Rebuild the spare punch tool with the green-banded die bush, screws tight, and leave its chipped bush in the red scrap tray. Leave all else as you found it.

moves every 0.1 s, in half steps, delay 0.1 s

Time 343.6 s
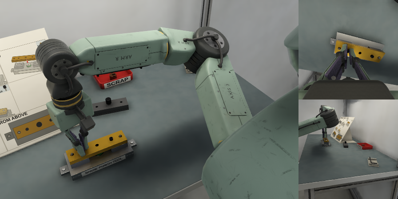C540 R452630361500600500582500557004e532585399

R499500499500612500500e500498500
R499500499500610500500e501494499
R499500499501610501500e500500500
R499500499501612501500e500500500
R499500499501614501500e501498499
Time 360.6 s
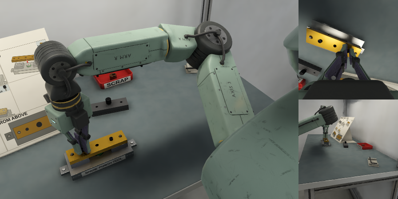C540 R451630361500600500426500433004e532583398

R500500500501608501500e501502501
R500500500501606501500e501502501
R500500500500606500500e503494497
R501500501500606500500e501496499
R500500500500604500500
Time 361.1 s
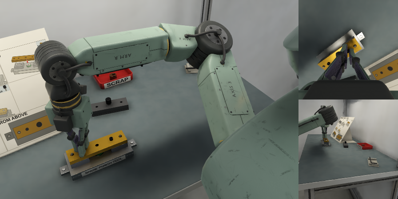C540 R451630361500600500404500528004e532582398

R500500500500592500500e510472487
R500500500500574500500
R500500500500542500500
hold
hold
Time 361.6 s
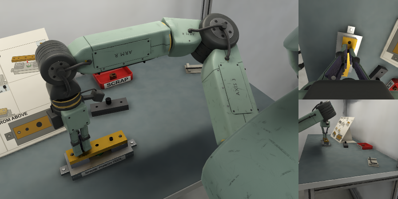C540 R451630361500600500440500580004e534577395

hold
R500500500500500500510
hold
hold
hold
hold
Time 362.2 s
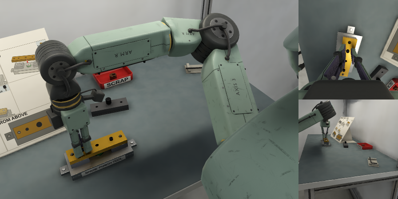C540 R451630361500600500440500580016e534576395

hold
R500498500500484500500
R501494499500454500500
R500494497500426500500
R500498497500406500500e483544520
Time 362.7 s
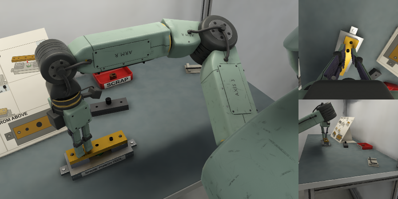C540 R451629361500600500418500557016e533580397

R500500500500396500500
R500500500500394500500
R500500500500394500500
R500500500501392499500e487518504
R501502499500390497500e492512503
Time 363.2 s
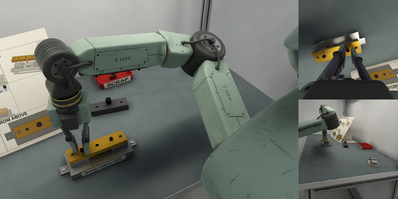C540 R451629361500600500407500462016e529590401

R501500499500392500500e499500499
R500500500500394500500e499504501
R501500501500394500500e499498499
R500500500499394499500e504494499
R500500500500390500500e501496499
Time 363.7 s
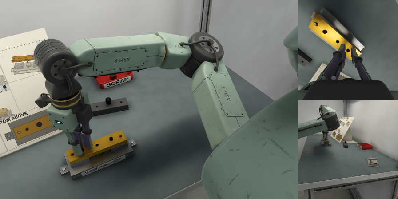C540 R451629361500600500484500401016e529591401

R500502500500400500500e497508503
R500506500500414500500e503500500
R500508500500442500500
R501504501500472500500
R500500500500494500484
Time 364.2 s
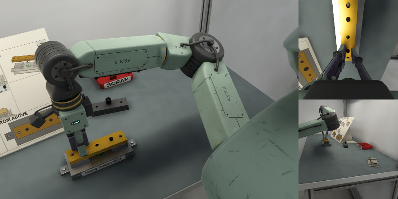C540 R451630361500600500547500411016e529591401

hold
hold
hold
hold
hold
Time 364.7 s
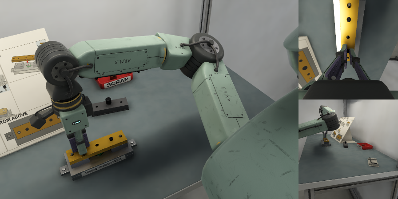C540 R451630361500600500547500412005e529592401

R499500501500518500500
R500500500500552500500
R500500500500582500500
R500500500500604500500
R499500501500614500500e511468489
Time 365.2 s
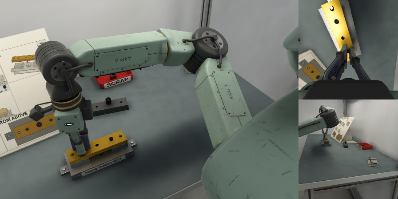C540 R451630361500600500504500400004e531587400

R499500501500616500500e501488496
R499500501503616500500e499496499
R499500501503618500500e497502500
R499500501500618500500e503494497
R500500500499618501500e503500500
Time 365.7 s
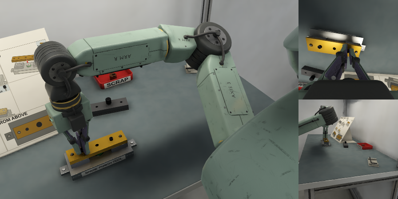C540 R451630361500600500413500451004e532583398

R500500500501616501500e499508504
R500500500500618500500e500500500
R501500501500606500500
R500500500500594500500e511472489
R500500500500566500500e503492497
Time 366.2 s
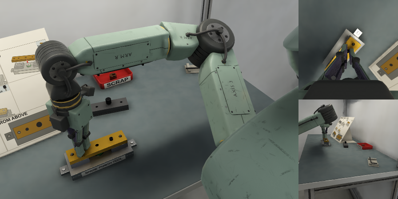C540 R451630361500600500419500559004e533580397

R500500500500530500500
hold
hold
R500500500500500500510
hold
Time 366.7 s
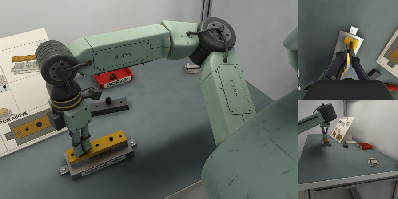C540 R451630361500600500428500569004e533580397

hold
hold
hold
R500498500
R500492500
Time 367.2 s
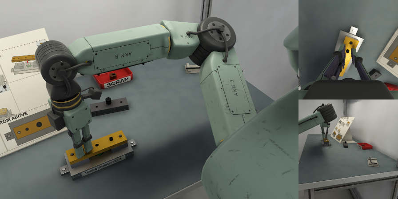C540 R451630361500600500428500569016e533579397

R500480500
R500470500
R500466500
R500470500
R499480499
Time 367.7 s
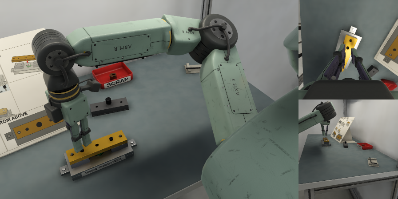C540 R451623361500600500428500569016e533576395

R501490499
R500496500
hold
hold
hold
B495501500
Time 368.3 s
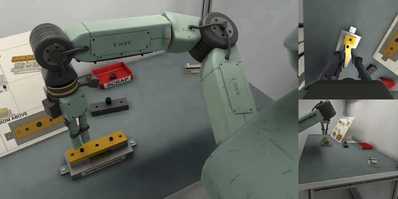C540 R451622361500600500428500569016e533576395

B484503499
B469505498
B456508497
B448510497
B449509497
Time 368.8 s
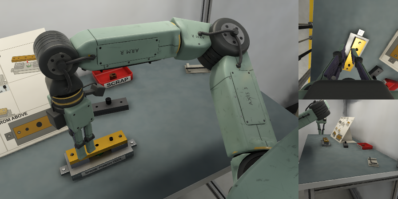C540 R456622351500600500428500569016e539576384

R500500500 B457508497
B471506498
B486503499
hold
hold
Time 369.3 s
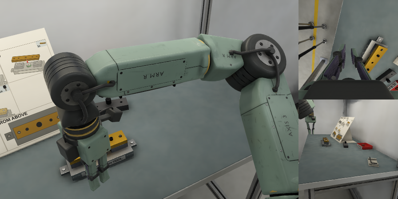C540 R466621333500600500429500570016e548576366

hold
hold
hold
hold
R504500507500502500496
R513498518500504500500
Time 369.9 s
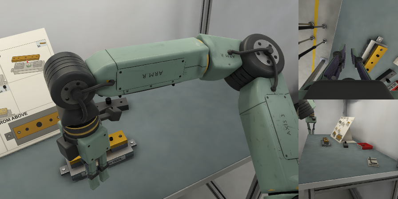C540 R465622334500600500429500570016e548576366

R528496543500508500500
R543496568500512500500
R557494588500516500500
R567494603500518500500e582522507
R570494609500518500500e576524504
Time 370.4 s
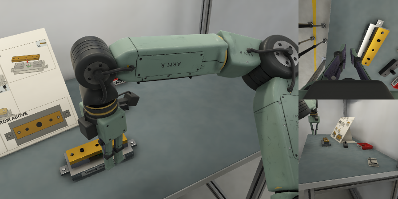C540 R477620351500600500437500577012e566579368

R569494610501520499500e571518498
R567494606501520499500e562512493
R570496609501520499500e556516493
R570500609501520499500
R569500607501520499500
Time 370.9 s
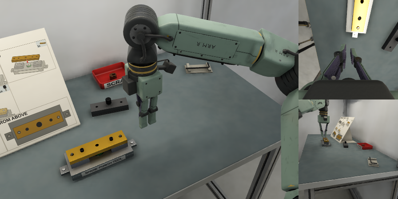C540 R494619377499600500450500587012e580583367

R569500610501524499500
R567500606501528499500
R567500606503530500500
R569500607506530500500
R565504603513526501500e516510498
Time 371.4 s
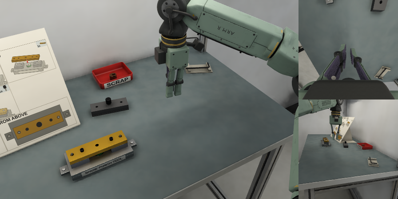C540 R516619410499600500475500597012e589586365

R562510603521522504500
R562514603531516505500
R562516600538510503500
R560516599541508503500
R557516599541508503500
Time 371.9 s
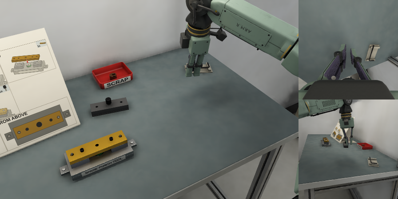C540 R532622435498598520491480598012e596589363

R550512587537508502500
R543512574533506501500
R528508549524504501500
R512502525513502501500
R502500510507500501500
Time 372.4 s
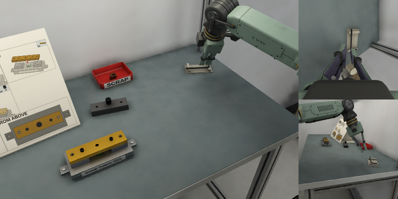C540 R546626456499588548498452588012e604593360

hold
hold
hold
hold
hold
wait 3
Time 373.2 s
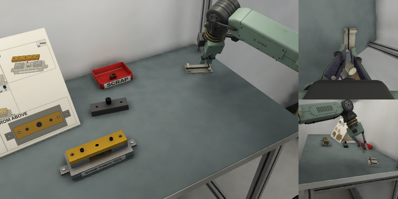C540 R545626457498586550498450586012e605594360

R497500503
hold
hold
hold
R500506503
R499516510
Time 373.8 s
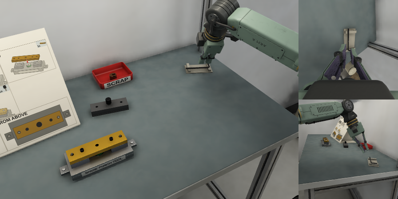C540 R545626457498586550498450586012e604594360

R493534521
R492548528
R494550530500502500500
R495542526
R496530518
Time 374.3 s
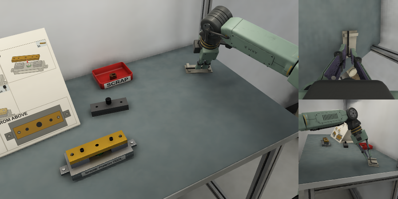C540 R544637464499587550498450587012e600599364

R499522513
R500514508
R499506504
hold
R500500500
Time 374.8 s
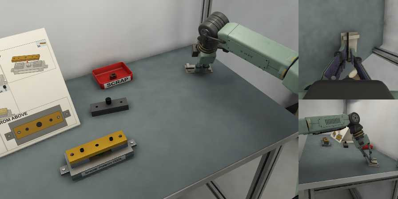C540 R543641466499587550498450587012e599601365

R500500500500500500488
hold
hold
hold
hold
hold
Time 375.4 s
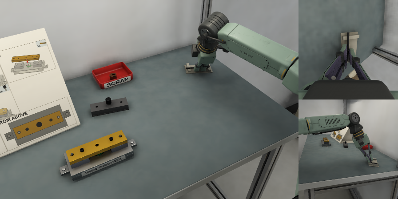C540 R543641466499587550498450587005e599601365

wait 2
R500498500
R500494500
R500482500
R500468500
R500448500
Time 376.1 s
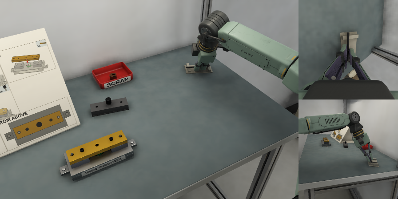C540 R543639466499587550498450587004e599600365

R498434496499498499500
R490434487494492500500
R480442475489488500500
R468462458480478498500
R453478442473468494500
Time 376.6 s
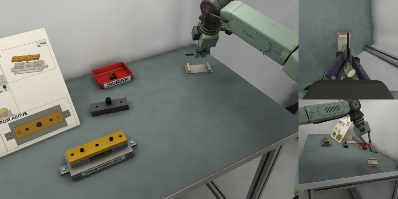C540 R541624463496589546494454588004e595593365

R448490433469464492500
R443494429466462489500
R445496428466462487500
R445496428467460485500
R448498433473454485500
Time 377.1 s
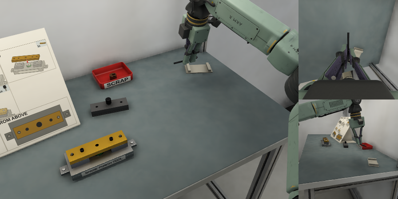C540 R527620446493598518461481590004e585589368

R452498437480446486500
R456500444487434490500
R461500451494426494500
R465500456497422497500e496512504
R468500458499420499500
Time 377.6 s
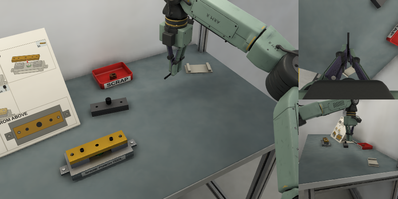C540 R514619430500600500418500557004e576588370

R467500460499418499500e501496496
R465500458499418501500e500486494
R466500457499418501500
R468500458500416500500
R467500460499418499500
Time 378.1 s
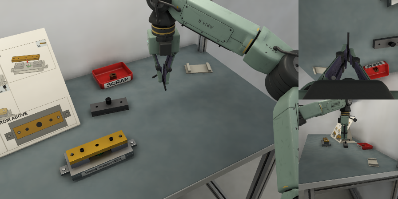C540 R505619418500600500402500483004e575588370

R465500458497418500500e492496500
R465500458497418500500e493486496
R466500457500416500500
R468500458500420500500
R465500458500418500500
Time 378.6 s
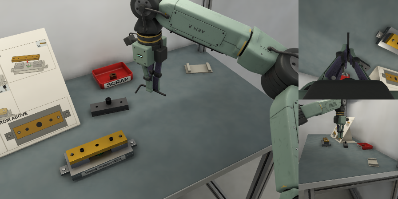C540 R496619407500600500443501418004e573587371

R467500460500420500500e483502503
R465500458501420499500e487486496
R468502461508434500500e493486496
R467502460514444503500
R468502464524460507500
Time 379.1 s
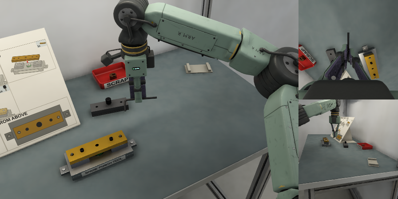C540 R485619395499600506517506402004e569586371

R468504464531470511500
R468504464533478512500e516504498
R470504465533480515500e513510501
R467504465534478516500e516510501
R470502465533478518500
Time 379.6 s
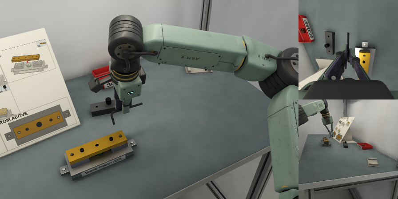C540 R476620385485593533539536415004e573587370

R468502464532478519500
R467504465529480519500
R467504465530480521500
R470504465530480521500
R468502464530478523500
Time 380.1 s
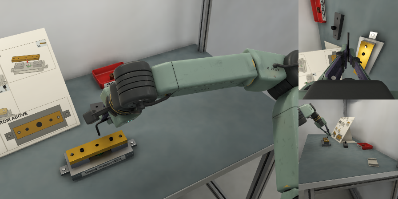C540 R467621375461575554544566439004e576588370

R468502464527478523500
R471502467523480522500
R478502474517484519500
R485502483512490514500
R493502490507494507500
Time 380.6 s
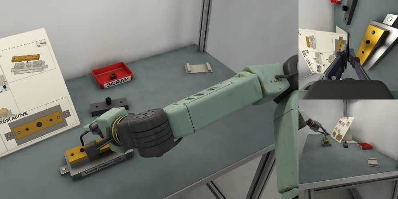C540 R460622367439552560537585464004e578592371

R496500496
hold
hold
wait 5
R501502501
R503504500
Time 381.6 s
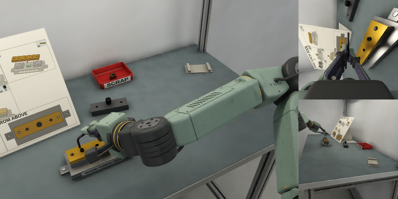C540 R459622366437550560536587466004e578593371

R504506501
R503508500
R503510500
R500508500
R500506500499500501500
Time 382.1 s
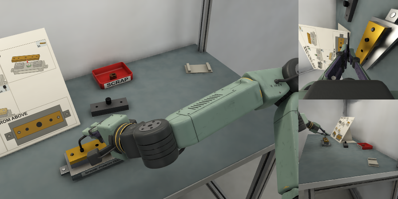C540 R460623366437550560537587466004e578594372

R500504500
R500504500
hold
hold
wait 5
R500504503496498502500
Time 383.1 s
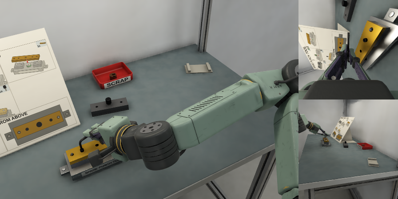C540 R460624366437550560536587465004e579595372

R502506504492498506500
R503506506489500509500
R503506503490500507510
R501504501494500503508
hold
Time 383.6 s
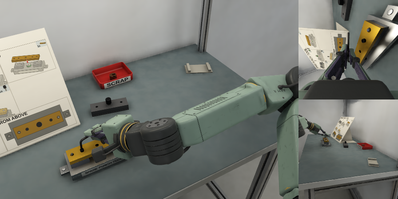C540 R461625367433550555531586460006e583600372

hold
hold
R500500503497500497500
R500500503491498492500
R499500504484498485500
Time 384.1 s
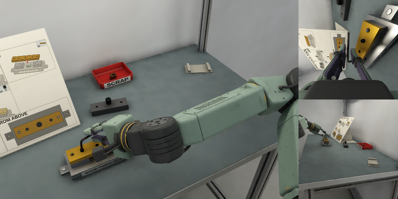C540 R461626367434551555532585458014e583600372

R499502504478498479500
R499500504475498477500
R497500506474496475500
R497500506475496474500
R500502506475496474500
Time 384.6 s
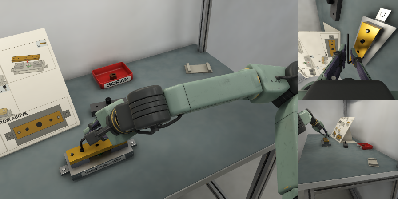C540 R460626369446575538549565443014e577594372

R499500504475496474500
R499502504475496474500
R499502504475496474500
R500502506475496474500
R502502504475496474500
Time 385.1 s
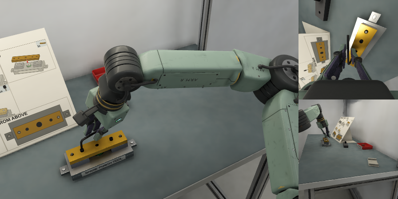C540 R460626370464591519564539433014e569592373

R502504504477496472500
R500504503477496472500
R500502503477496475500
R500502503484496482500
R501502501491498489500
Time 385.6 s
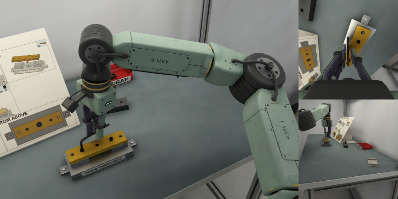C540 R460627371489599493572503431014e553591374

hold
R500500500
R500500500500500500486
hold
hold
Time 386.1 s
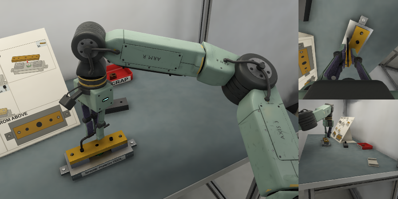C540 R460627371492599491573499432014e552591373

hold
hold
hold
hold
hold
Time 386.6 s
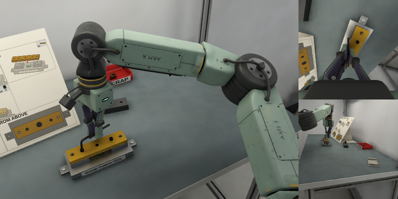C540 R460627371492599491573499432003e552591374

R501498499501508499500
R504498493504520496500
R508496483508542491500
R512494473510564487500
R511494469507574487500
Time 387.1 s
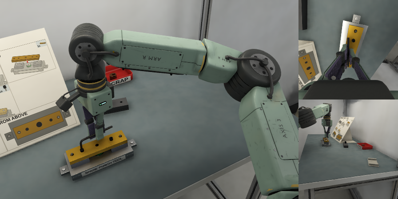C540 R462627368495600496555499417003e552588372

R508496466504578490500e494468486
R503498465501580496500e494494497
R501500465499580499500e497496497
R495500465499580501500e493504502
R491500466499578501500e487504502
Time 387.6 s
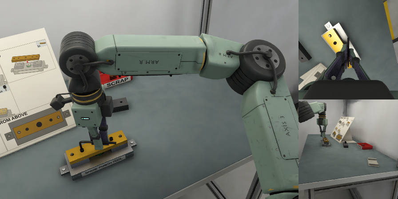C540 R463626359501600500484500401003e551580369

R484500468499580501500e480510503
R480500469499580501500e479506499
R474500472497580503500e477502498
R471500475499582504500e473504499
R468500481500578503500e474496495
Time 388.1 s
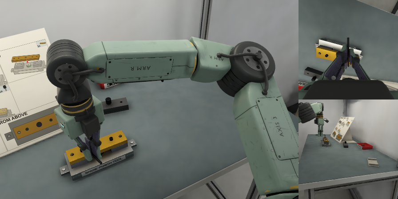C540 R459626352501600499421500438003e546581369

R467500485500572503500e473498494
R476500491500552503500e477512501
R483500495500532503500e486512503
R489500497500518503500
hold
